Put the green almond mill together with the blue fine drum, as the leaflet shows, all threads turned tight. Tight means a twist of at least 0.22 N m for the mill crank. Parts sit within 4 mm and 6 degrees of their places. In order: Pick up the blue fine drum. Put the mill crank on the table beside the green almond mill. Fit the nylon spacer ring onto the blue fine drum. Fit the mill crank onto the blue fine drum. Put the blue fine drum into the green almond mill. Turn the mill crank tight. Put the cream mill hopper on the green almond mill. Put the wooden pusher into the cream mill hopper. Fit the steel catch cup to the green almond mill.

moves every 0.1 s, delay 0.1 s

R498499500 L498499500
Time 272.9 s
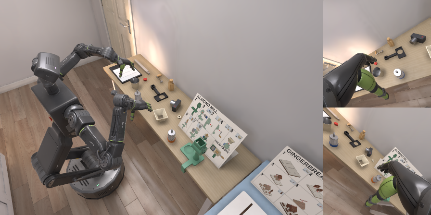C548 R465713430499600501572500570096t515488623i521606624m504606625r487607622l472604602e435714356 L435712527500600500428500431096t515512623i521394624m504394625r487393622l472396602e355684552

hold
Li501500500r500511501l500502501
Li502500500m501500500r500542494l502524507
Li502500500m502500500r502564467l506554496
Lr503551448l507561468
Lr502524456l504538454
Lr501504479l502511463
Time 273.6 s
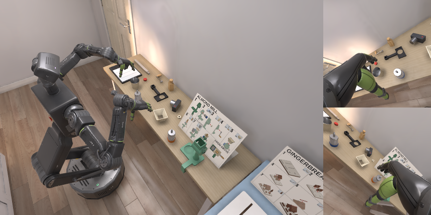C548 R465713430499600501572500570096t515488623i521606624m504606625r487607622l472604602e435714356 L435712527500600500428500431096t515512623i523394624m506394625r490460581l478458587e355684552

Ll500500484
Lr500499495l501500494
hold
Ri501500500r500489501l500498501
Ri502500500m501500500r500458494l502476507
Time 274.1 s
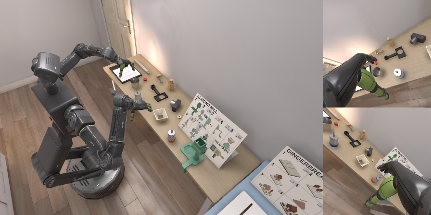C548 R465713430499600501572500570096t515488623i521606624m504606625r487606622l472604602e435714356 L435712527500600500428500431096t515512623i523394624m506394625r490460567l479461559e355684552

Rm502500500r502437467l506446496
Rm502500500r503449447l507439468
Ri501500500r502476456l505461455
Rr501496479l501489465
Rl500501483
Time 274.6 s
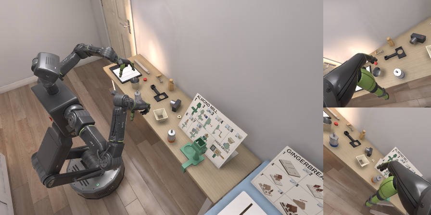C548 R465713430499600501572500569096t515488623i523605624m506606625r490540572l479538570e435714356 L435712527500600500428500431096t515512623i523394624m506394625r490460566l479461559e355684552

Rt500501500i500499500m500499500r500501495 Lt500499500i501501500m500501500
R498497500502500499500t500512501i500486501m500488500r500501496l501500497 L498499501t500488501i501515501m500512500
R497496500506500499500 L497499503500501500500
R495495500514499498500t500507501i500494500m500488500 L494498506499502500500t500487501i500507500m500512500
R494494500522498497500t500505500i500498500m500495500 L491498510499503501500t500496500i500503500m500505500
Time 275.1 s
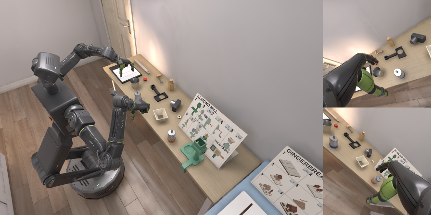C548 R464713430500600508572494569080t515499624i524592625m506596625r490540566l479539560e432718355 L434712528500600500427500431080t515501624i524408625m506405625r490460566l479461559e354684553

R494498501527497497500t500505500i500498500m500499500 L488498513499503501500m500501500
R496505503530495499500t500513501i500492501m500497500r500500498l500500498 L487499515498504501500t500493500i499506500m500504500r500500499
R499514508530493501500t500505500i500497500r500500499l500500499 L486499517498505501500t500498500i500501500m500501500r500500499
R502523514529492503500t500498500i500501500m500499500 L484498519498505501500t500493500i500502500m500504500
R505530521526491504500r500500501l500500501 L483499520498505501500t500502500i500498500m501500500r500500501
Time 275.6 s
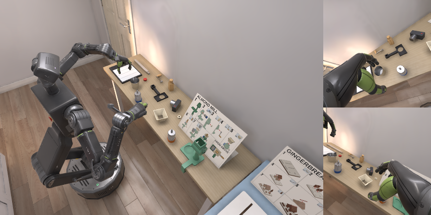C548 R463715434499583556566458563066t515508625i524588626m506590625r490540565l479539559e416746354 L428712536498600497422497437069t515494624i524411625m506410625r490460566l479461559e346687560

R507535528523490505500 L483499520498505501500
R507536535518489504500 L482499519499506500500m500499500
R507535539513489503500 L482499518499505500500t500502500
R506532543509490502500 L482499517499505500500e479503510
R504528547505490500500 L483499516499505500500
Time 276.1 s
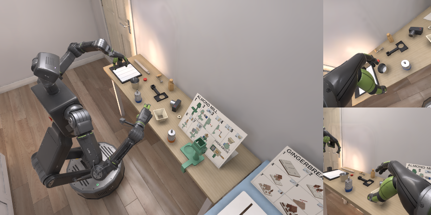C548 R467733452480557579558442557073t515503625i524591626m506591625r490540566l479539560e413762366 L419711546497600495417495445071t515496625i524410625m506410625r490460567l479461559e335690566

R501524550501490498500 L482499515500505500500
R499521551498491497500e528500522 L482500514500504500500
R497516551495492495500 L483499513500504500500
R494511551493492493500 L483499512500504499500
R491508551490493492500 L483499512500504499500
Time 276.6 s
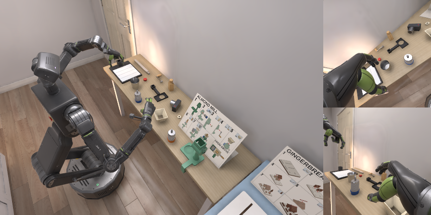C548 R467745480469559574545440567073t515503625i524591626m506591625r490540566l479539560e428762380 L410712554497600496412495452072t515497625i524410625m506410625r490460567l479461559e324693570

R489505550488493491500 L483500512500504500500
R487503549485493489500 L483499511500504499500
R485501548483493488500 L483499511500503499500
R482500546481493486500 L483500510501503499500
R480499544479492484500 L483500509501504499500
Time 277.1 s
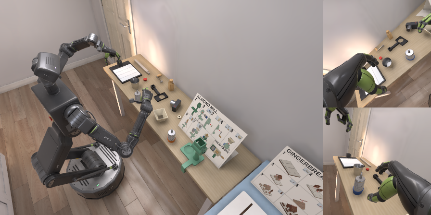C548 R460749507471580552523453585073t515503625i524591626m506591625r490540566l479539560e446753402 L402712560498600496409496458072t515497625i524410625m506410625r490460567l479461559e314696573

R479499541478491484500 L484499509501504499500
R479499538478491484500 L484499509501503499500
R481500533480492484500 L485500508501503499500e481502501
R483500526483493486500 L485500507
R486500518487494490500 L486499505501502500500
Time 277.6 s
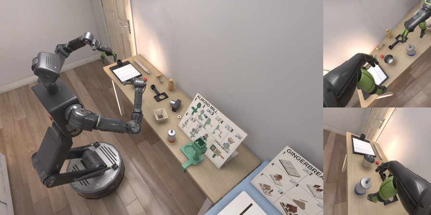C548 R450751527491599513498487599073t515503625i524591626m506591625r490540566l479539560e452740433 L394712565499600498407499464072t515497625i524410625m506410625r490460567l479461559e304698573

R491500511491496493500 L488499504501503500500
R495500506495497496500 L491499503501502499500
R498500503498499498500 L494499501
L497499500500501500500
hold
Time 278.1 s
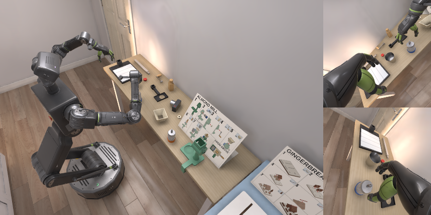C548 R446751532500600500492500600073t515503625i524591626m506591625r490540566l479539560e452736441 L389713567500600500406500467072t515497625i524410625m506410625r490460567l479461559e300699573

L500499499
hold
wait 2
R499498498
L500498497
R499498498
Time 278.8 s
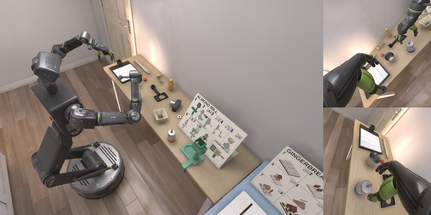C548 R446751532500600500492500600073t515503625i524591626m506591625r490540566l479539560e452736441 L389712567500600500405500468072t515497625i524410625m506410625r490460567l479461559e300699573

L499498498
hold
hold
R501503498500499500500
R502509497
R503518497500500501500
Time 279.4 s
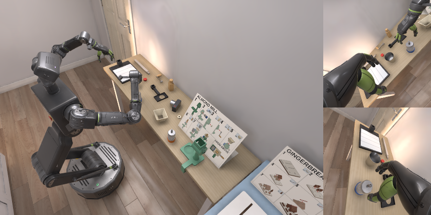C548 R446752531500600500491500600073t515503625i524591626m506591625r490540566l479539560e451737440 L389712567500600500405500468072t515497625i524410625m506410625r490460567l479461559e300699573

R503526497501500502500
R502530497
R501530498
R499526498
R499520499
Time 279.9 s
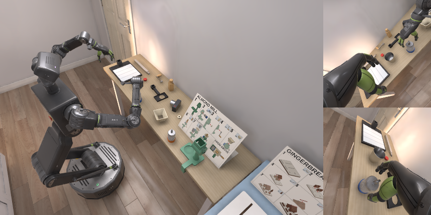C548 R448767531498600501491499600073t515503625i524591626m506591625r490540566l479539560e449745436 L389712567500600500405500468072t515497625i524410625m506410625r490460567l479461559e300699573

R499512499
R499506499
R500501499
hold
R500499499
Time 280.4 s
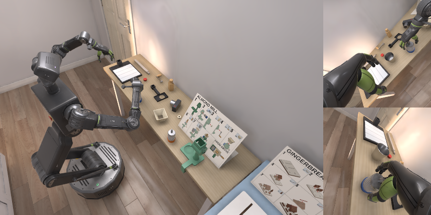C548 R447772531498600501491499600073t515503625i524591626m506591625r490540566l479539560e448746435 L389712567500600500405500468072t515497625i524410625m506410625r490460567l479461559e300699573

hold
Rt500505500i500495500m500494500
Rt500511500i500489500m500488500
Rt500511500i500489500m500488500
Rt500510500i500489500m500488500
Rt500510500i500490500m500495500
Rt500497500i500495500m500501500
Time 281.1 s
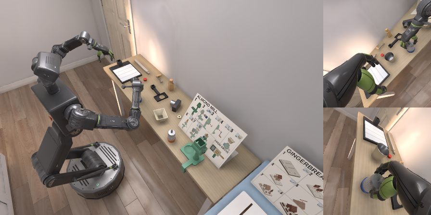C548 R447772531498600501491499600049t515514625i524577626m506578626r490540566l479539560e448746435 L389712567500600500405500468072t515497625i524410625m506410625r490460567l479461559e300699573

Rt500504499m500496499
Rt501517497i499492498m500490497r500500497l500500498
Rt502531493i499487497m500485496l501500497
Rt503533492i498485496m500484495r500500497
Rt503534491i498483496m500482495r500500497l501501497
R500496499r500500497
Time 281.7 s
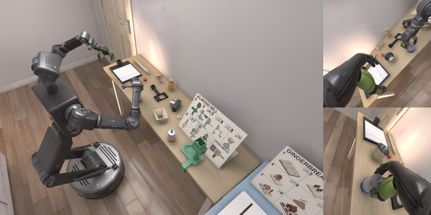C548 R447772531498600501491499600046t515515624i524575625m506577625r490540563l479539557e448746435 L389712567500600500405500468072t515497625i524410625m506410625r490460567l479461559e300699573

R500492499r500500497l500500498
R499483499501500501500t502534491r500500497l500500498 L500499498500499499500
R498475499502501503500 L500500497498499498500
R495471497506502509500r500501497l500501498 L501504494494497496500
R491473496511503515500 L502508490489495493500
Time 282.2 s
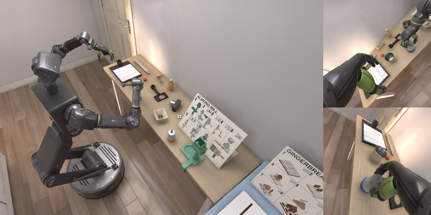C548 R447765531494600503492496600046t515515624i524575625m506576625r490540559l479540553e450744435 L389713567502600497406501466072t515497625i524410625m506410625r490460567l479461559e298700573

R488477496515504521500 L503512486485494490500
R486481496517505524500r499501499l500501499 L505514485483493488500
R485483495517506525500 L506516486482493488500
R485484495517505525500 L507517486481493489500
R485484496518505525500r500502499l500500499 L508517487481492489500
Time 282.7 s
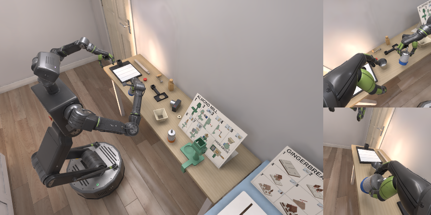C548 R439753529458584533509467594046t515515624i524575625m506576625r490541557l478542552e444756424 L392720559523593470412507454072t515497625i524410625m506410625r490460567l479461559e290710572

R484485497518505526500 L509517488481492489500
R482485496518505526500 L509516489480492488500
R482485496518506525500 L508514491479492488500e485512495
R483485497518506525500 L507512493479492488500
R483486497517505524500 L506510493480493487500
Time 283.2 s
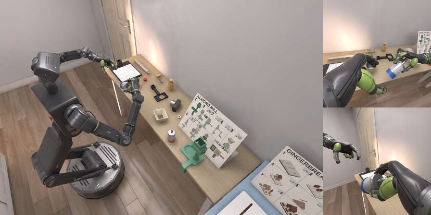C548 R430743529433541561539449577046t515515624i524575625m506576625r490543556l478542551e428773418 L398729553547568444421505439072t515497625i524410625m506410625r490460567l479461559e282717569

R485487498515504521500 L505507495482494488500
R488490498512503517500 L503505497484494490500
R491492498509502512500 L502502498488496492500
R494494498506502508500 L502500498493498495500
R497497499503501505500 L501500498496498497500
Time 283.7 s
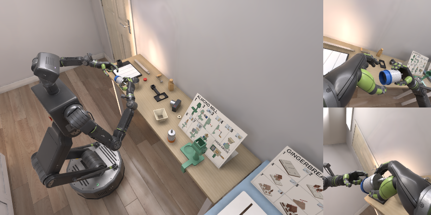C548 R424737528430504571560449562046t515515624i524575625m506576625r490543556l478542551e412782420 L401731551563540433427501431072t515497625i524410625m506410625r490460567l479461559e278722567

R498498499
L500499498
hold
hold
hold
B502502501
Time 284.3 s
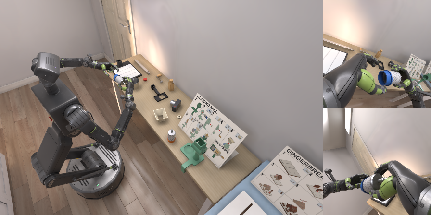C548 R423736528430501572562450561046t515515624i524575625m506576625r490543556l478542551e411782420 L401731550565537434428500430072t515497625i524410625m506410625r490460567l479461559e278722567

R500499499501500500500 B510507503
B520515505
B530523508
B538530511
Rt504534491 B544534513
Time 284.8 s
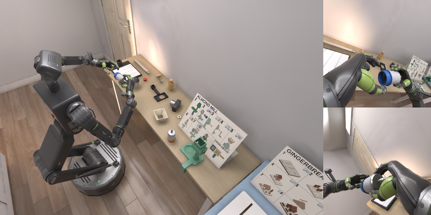C548 R424736541429500570561449561046t515515624i524575625m506576625r490543556l478542551e414782437 L401730563566538435430500429072t515497625i524410625m506410625r490460567l479461559e277722581

B548538514
R500499499 B549539514
B548538514
B545535513
B540531512
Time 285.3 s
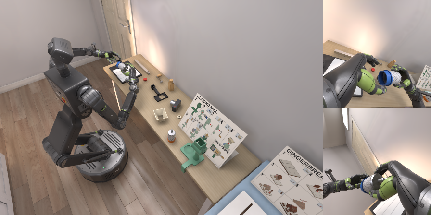C548 R423737580425500567557450565046t516515624i524575625m506576625r490543556l478542551e418782474 L399731600569537438433500425072t515497625i524410625m506410625r490460567l479461559e274722610

B534526510
B524519507
B514511504
hold
hold
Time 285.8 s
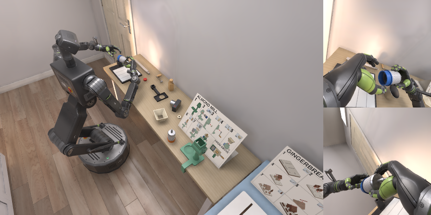C548 R421737599423500564555450566046t516515624i524575625m506576625r490543556l478542551e420782489 L397731619571537440435500424072t515497625i524410625m506410625r490460567l479461559e272722623

hold
hold
hold
hold
hold
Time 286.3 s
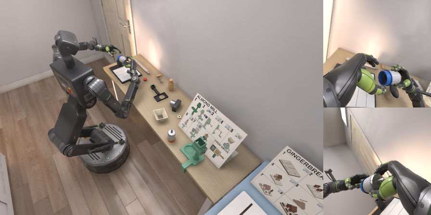C548 R421736598424500564556450566046t516515624i524575625m506576625r490543556l478542551e420782490 L397731618571537440436500424072t515497625i524410625m506410625r490460567l479461559e272722623

hold
hold
hold
L501502498
L503505497
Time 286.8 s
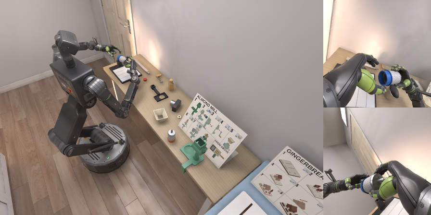C548 R421736598424500564556450566046t516515624i524575625m506576625r490543556l478542551e420782490 L397731618571537440436500424072t515497625i524410625m506410625r490460567l479461559e273722623

L505507494
L508508491500499500500
L510507489
L511506489
L511505489
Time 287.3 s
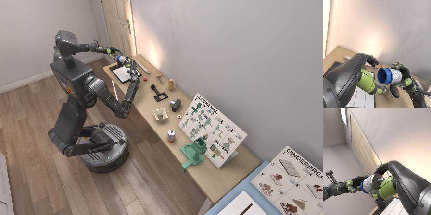C548 R421736598424500564556450566046t516515624i524575625m506576625r490543556l478542551e420782490 L401735615571537441436500423072t515497625i524410625m506410625r490460567l479461559e277726624

L511504490
L508502493
L504501495
hold
hold
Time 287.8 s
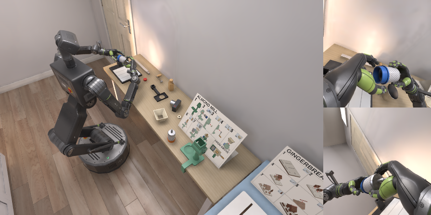C548 R421736598424500564556450566046t516515624i524575625m506576625r490543556l478542551e420782490 L405737611572537441436500423072t515497625i524410625m506410625r490460567l479461559e280730624

Rt502534491 L500499499
hold
Lt500495500i500506500m500506500
Lt500489500i500512500m500512500
Lt500489500i500512500m500512500
Lt500489500i500512500m500512500
Lt500490500i500505500m500505500
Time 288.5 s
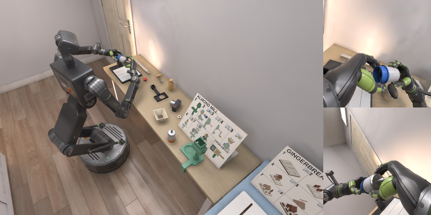C548 R421736598424500564556450566046t515515624i524575625m506576625r490543556l478542551e420782490 L405737612572537441436500423051t515487625i524421625m506422625r490460567l479461559e280730624

Lt500502500i500501500m500501500
Lt501490498i499506499m500505498r500500498l500499499
Lt502477495i499512497m500511496r500500497l500500498
Lt502467492i498517497m500515495l501500497
Lr500500497l501500497
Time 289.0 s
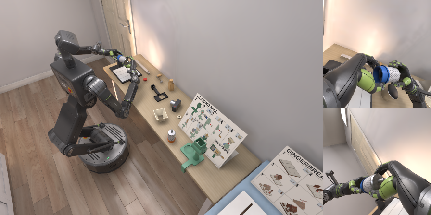C548 R421736598423500564555450566046t515515624i524575625m506576625r490543556l478542551e420782490 L405737612572537441436500423046t515485624i524423625m506425625r490460564l479461558e280730624

Lt502467491i498519496m500517495r500500497
Lr500500497l500500498
Lr500500497l500500498
Rt502526495i499488498m499486497
Rt500509499i500496499m500495499 Lr500499497l500499498
Rt500499500i500501500m500501500
Rt500497500i500503500m500503500
Rt500496500i500505500m500505500 Lt503467491r500499498l500499499
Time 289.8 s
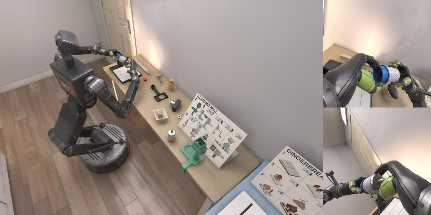C548 R421736598424500564556450566049t515512625i524576625m506577626r490543556l478542551e420782490 L405737612572537441436500423045t515485624i524423625m507425625r490459558l479460553e280730624

Rt501488499i500515500m500515499r500498503l501499504
Rt501488499i500513500m500512500r500498506l500499503
Rt500493500m500507500r500499504l501498506 Lr499499499l500499499
Rt499500500r500500502l500499503
Rr500500502l500500503
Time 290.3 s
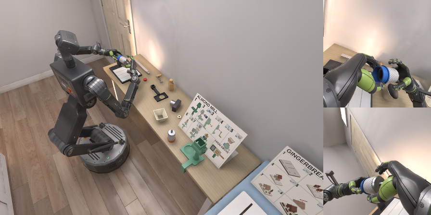C548 R421736598424500564556450566075t515500624i524590625m506591625r490541561l478540556e420782490 L405737612572537441436500423045t515485624i524423625m507425625r490458556l478458551e280730624

Rt500503500l500500502
R504499495r500500502 L498497500
R510499491r500500502l501500502 L495496503
R519500485499500499500r500500502 L490493507
R528502482497500498500r500500502l501500501 L487491510
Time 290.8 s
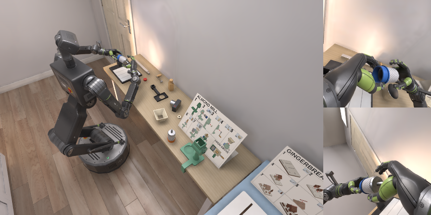C548 R424736596423501564555450566072t515503624i524590625m506590625r490541564l478539559e422782487 L404737613571537441436500423045t515485624i524423625m507425625r490458556l478458551e278728624

R534507487492502496500 L488491509
R538511495486503493500r500499501 L491494506
R539515503480504489500r500499501 L496497503
R540517508476505486500
R537517509474505484500
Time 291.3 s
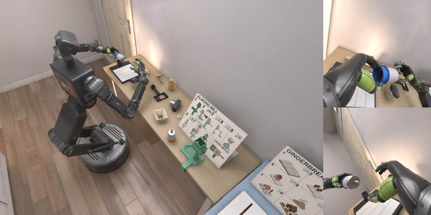C548 R443743593428527564552460575072t515503624i524590625m506590625r490540566l479539559e441770482 L399734617571538441436500423045t515485624i524423625m507425625r490458556l478458551e274724623

R535515508474506484500
R532514506474507483500
R530513506474507482500
R529513506475507482500
R527513506475508482500 L499499499
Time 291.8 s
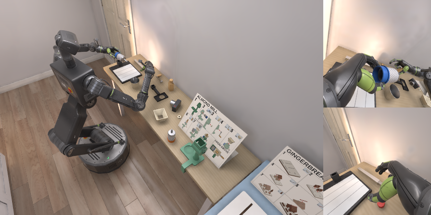C548 R462754598449573546552484584072t515503624i524590625m506590625r490540566l479539559e457752489 L399734617571538441436500423045t515485624i524423625m507425625r490458556l478458551e274724623

R525512507475508481500
R523512507476508480500
R522513506477509480500 Lt504467491r500499500
R522513507477510480500
R521514508479511479500
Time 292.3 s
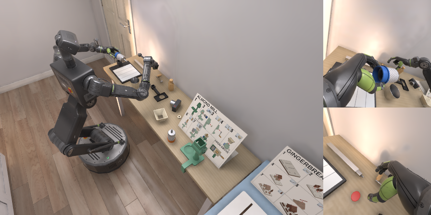C548 R476763600484598510563502578072t515503624i524590625m506590625r490540566l479539559e460740507 L399734617571537441436500423045t515485624i524423625m507425625r490458556l478458551e274724623

R519515508481511480500
R517514507484511482500
R514512506488510485500
R509509505492507489500
R506507503495505492500 Lm499516496
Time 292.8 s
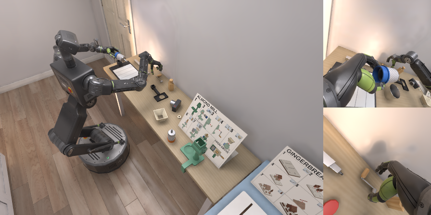C548 R487771603514597480578502562072t515503624i524590625m506590625r490540566l479539559e454735523 L399734617571537441436500423045t515485624i524423625m507425625r490457556l478458551e274724623

R503503501498503495500
R501501500499501498500
hold
hold
hold
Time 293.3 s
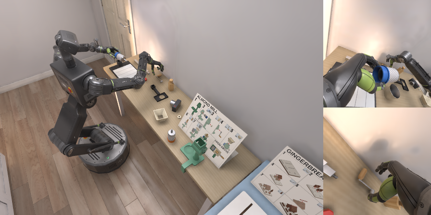C548 R489773604519595475580500559072t515503624i524590625m506590625r490540566l479539559e453734525 L399734617571537441436500423045t516485624i523423625m506425625r490457556l478458551e274724623

R499504497t500513500i500487500m500488500
R500511494
R502520490t500512500i500488500m500488500
R504526489500501500500t500510500i500489500m500488500
R504527490t500509500i500495500m500494500e500509492
